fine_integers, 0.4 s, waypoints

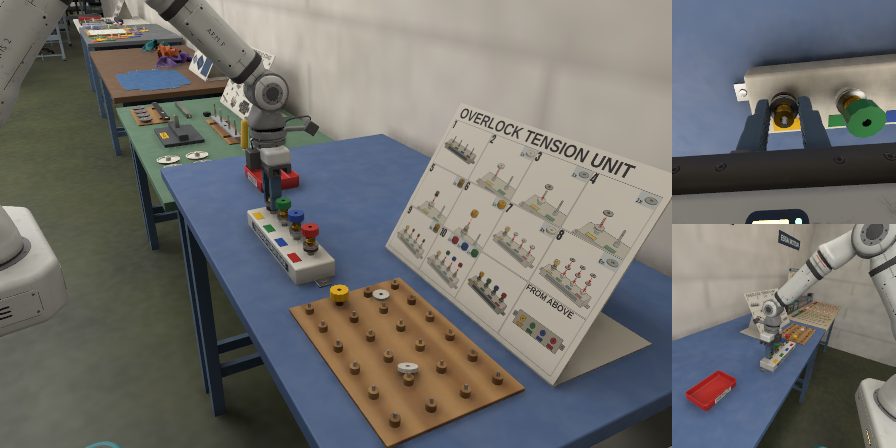R 571 -106 62, -1 0 -100, -19 -98 0, 27. Camera 79 -982 497, 54 72 -44, 80 -60 -1
57148,-10614,6174,31250,-2992,-103,2746

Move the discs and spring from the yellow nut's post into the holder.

57116,-10705,9512,31251,-2994,-77,2353
